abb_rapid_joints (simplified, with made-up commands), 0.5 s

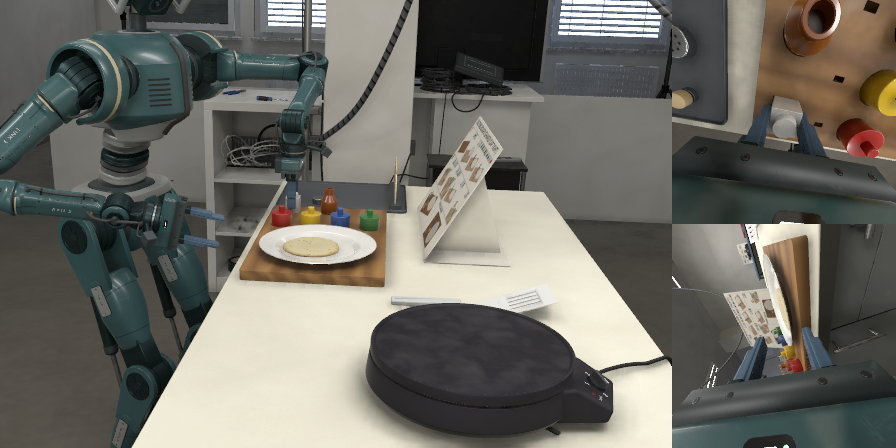R joints -37 44 -5 130 46 -6 74, 362 -197 921, 83 51 -24, -20 -12 -97, 50. L joints 89 45 -111 120 -102 71 -83, 364 163 897, 0 0 -100, 34 -94 0, 35. Torso joints 443. Base. Camera 1208 -1494 1432, -38 87 -30, 91 41 3
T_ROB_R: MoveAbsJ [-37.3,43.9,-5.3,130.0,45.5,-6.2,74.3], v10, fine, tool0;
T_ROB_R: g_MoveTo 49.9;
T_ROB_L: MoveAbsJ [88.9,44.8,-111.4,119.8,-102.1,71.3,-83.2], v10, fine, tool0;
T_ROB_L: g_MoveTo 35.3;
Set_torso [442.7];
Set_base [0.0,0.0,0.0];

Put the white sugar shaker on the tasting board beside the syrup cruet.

T_ROB_L: g_MoveTo 47.9;
Set_base [0.0,-0.1,0.0];
